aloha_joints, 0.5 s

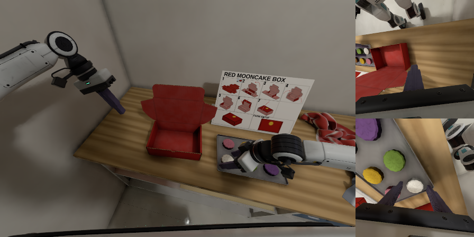R joints 72 74 -103 132 -126 54 -149, 363 -242 828, 28 20 -94, -59 81 0, 80. L joints 83 47 -73 80 101 -93 25, 522 229 1001, -5 -34 -94, 15 93 -34, 0. Torso joints 389. Base. Head -2 48. Camera 149 -2 1357, 67 -2 -74, -3 -100 0
[1.442, 0.819, -1.270, 1.403, 1.765, -1.616, 0.439, 0.00, 1.249, 1.296, -1.801, 2.301, -2.204, 0.935, -2.594, 0.62, 0.389, 0.000, 0.000, 0.000, -0.031, 0.839]

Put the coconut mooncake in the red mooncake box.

[1.441, 0.819, -1.270, 1.402, 1.765, -1.616, 0.439, 0.00, 1.249, 1.296, -1.801, 2.300, -2.204, 0.934, -2.595, 0.40, 0.389, 0.000, 0.000, 0.000, -0.031, 0.838]
